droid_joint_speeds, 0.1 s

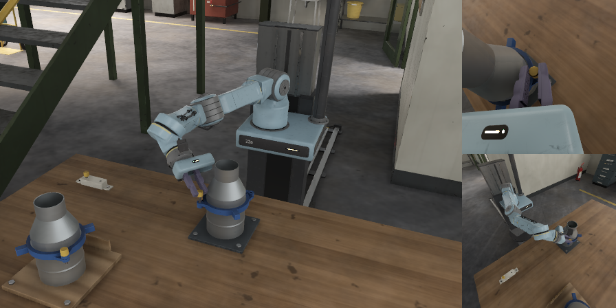R joints 22 92 116 35 130 -70 -30, 870 35 138, 52 69 -50, 80 -60 -1, 14. Torso joints 507. Camera 1678 415 706, -83 -30 -46, -35 93 3

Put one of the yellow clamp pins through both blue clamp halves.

[-0.01, 0.02, 0.00, -0.02, 0.00, 0.01, -0.02, 1.00, 0.000]
